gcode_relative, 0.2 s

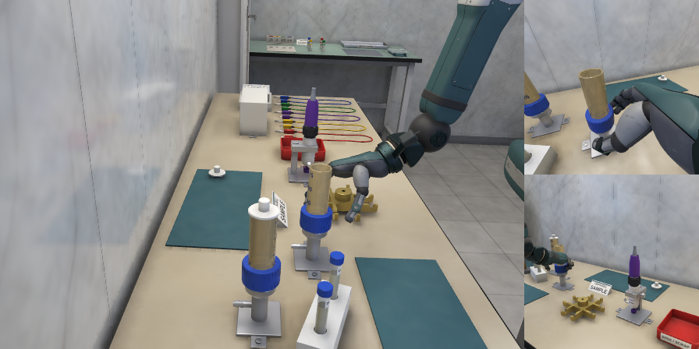R 536 171 107, 33 63 -71, 89 -46 0, 66, tips 15 8 124, 21 91 125, 4 85 125. Base. Camera 591 935 514, 9 -91 -41, -99 -12 4

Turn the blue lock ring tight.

G91 G1 X24.3 Y-11.5 Z-0.1 A0.0 B-0.1 C-2.0 S62.7
M100 (index) 0.4 -1.6 0.8
M100 (middle) 0.5 1.1 0.0
